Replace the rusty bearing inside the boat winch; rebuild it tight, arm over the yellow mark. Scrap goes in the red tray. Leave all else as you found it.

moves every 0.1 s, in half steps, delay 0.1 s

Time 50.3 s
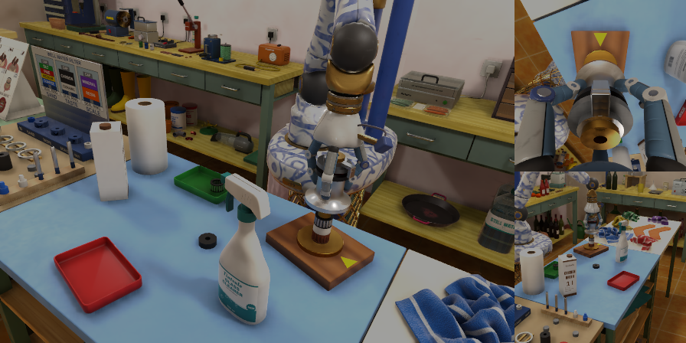C528 R537581403500600500401500484046t500469646i527516646m474515646e546486477

R500470500
R500482500
R500490500i474483487m525487488
hold
hold
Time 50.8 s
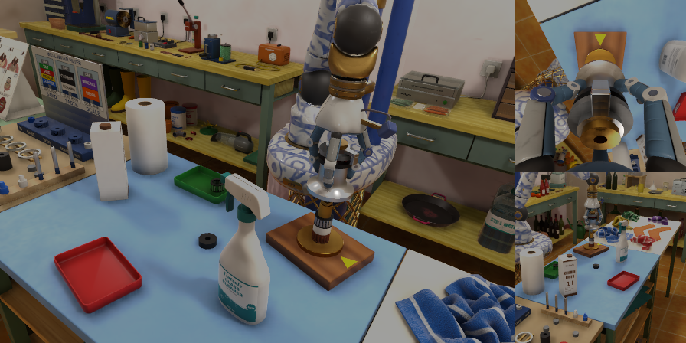C528 R537578403500600500401500484046t500469646i527516646m474515646e546485478

hold
R499488502
R496480503
R488474510
R480474517
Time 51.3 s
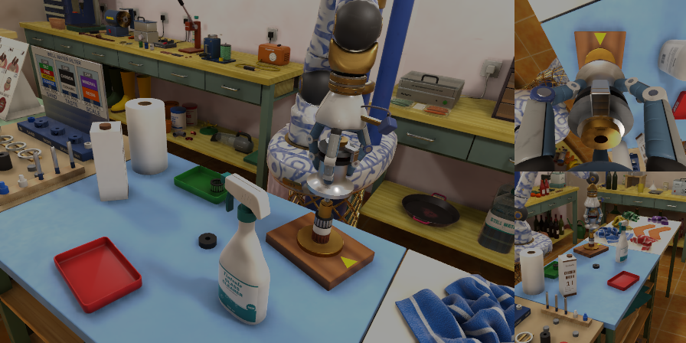C528 R536575404500600500401500484046t500469646i528516646m475516646e546485480

R468482526
R456496536
R442512546
R432522552
R428534555
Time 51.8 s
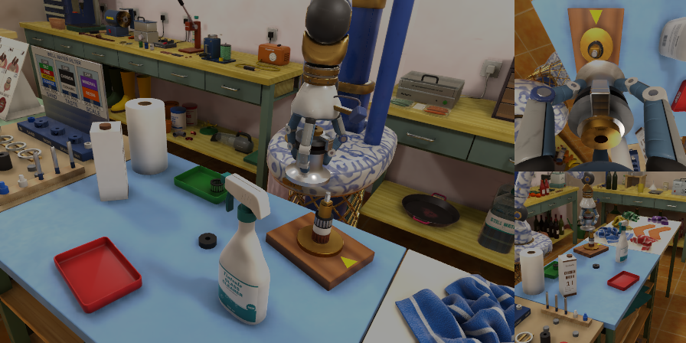C528 R523577414500600500401500484046t500469646i528516646m475516646e543483487

R431544554
R437554550
R444562545
R454572537
R464580529i473484486m523485488
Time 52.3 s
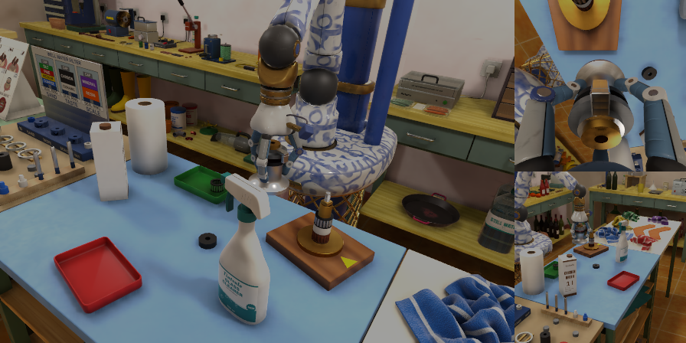C528 R507594427501600500401501484046t500469646i528516646m475516646e539483485

R476580519
R486572513
R494556508
R498542504
R500524500
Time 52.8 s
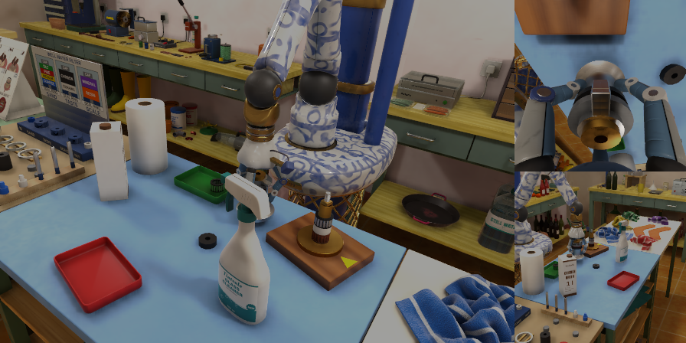C528 R503612430500600500401500483046t500468646i527516646m474515646e534488474

R500512500
R499504502
R500502500
R500502500
R502502501
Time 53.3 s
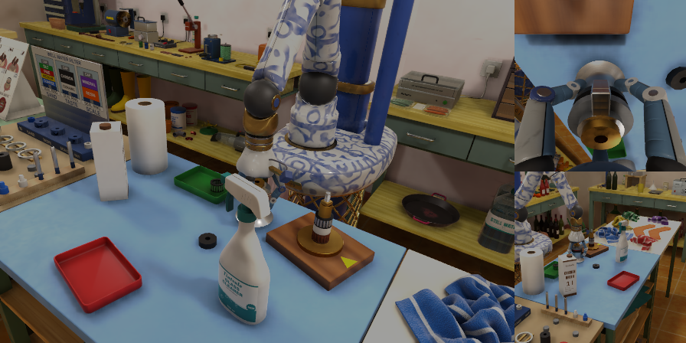C528 R503615430500600500401500483046t500468646i527516646m474515646e533489472

R502500501500502500500
hold
hold
R500496500
hold
Ri474483486m524487488
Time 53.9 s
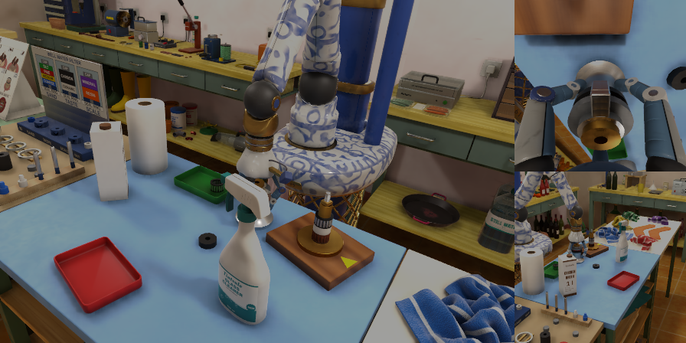C528 R503616430500600500401500484046t500468646i527516646m474515646e533490471

hold
R500500500t500518493i477485489m521489491
Rt500508498i490494497m509495497
R500502500t500499500i500500501m499500500
Rt500499500i501501500m499500500
Rt500498500i501501500m499501500
Rt500498500i502501500m499501500
Rt500496500i504502500m496502500
Rt500490500i509505500m490506500
Rt500489500i510506499m488506500
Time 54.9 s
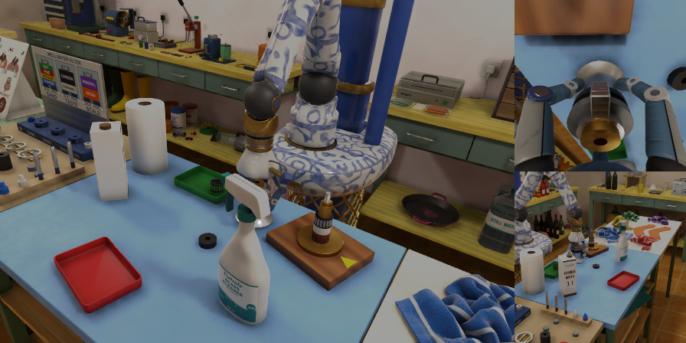C528 R503616430500600500401500484055t500463646i531518647m470517646e533490471

Ri508504499
Ri504502500
hold
hold
R502488501
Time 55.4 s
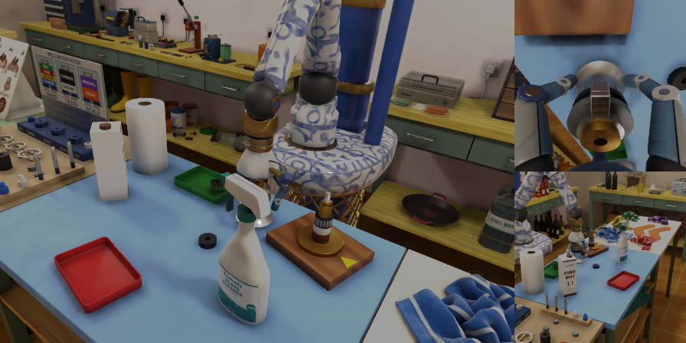C528 R503616430500600500401500484077t500454646i540523647m460523646e533490471

R502474501
R500450500
R498426499
R500414500
R501416498
